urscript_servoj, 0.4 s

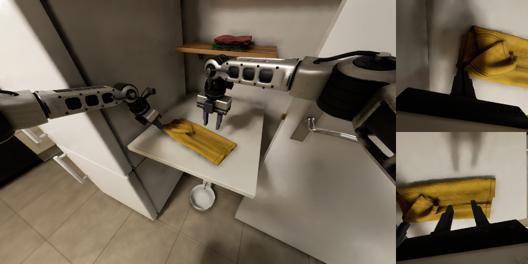R joints 99 10 -102 62 -78 84 79, 545 -40 953, 3 1 -100, -47 -88 -2, 41. L joints 91 40 -102 75 -81 54 -4, 601 192 894, 31 -30 -90, -61 -79 5, 3. Torso joints 383. Base. Camera 125 3 1266, 76 2 -65, 3 -100 0
servoj([1.7326, 0.1679, -1.7771, 1.0864, -1.3619, 1.4668, 1.3850]) # right
rq_move(159) # right
servoj([1.5874, 0.6953, -1.7864, 1.3039, -1.4168, 0.9358, -0.0744]) # left
rq_move(249) # left
set_torso([0.383])
set_base([0.000, 0.000, 0.0000])

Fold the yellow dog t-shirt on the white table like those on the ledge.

servoj([1.7514, 0.3112, -1.7886, 1.2430, -1.3708, 1.4563, 1.4770]) # right
servoj([1.5674, 0.5862, -1.7605, 1.2399, -1.4037, 0.9426, -0.1107]) # left
rq_move(245) # left
set_base([0.005, 0.000, 0.0754])
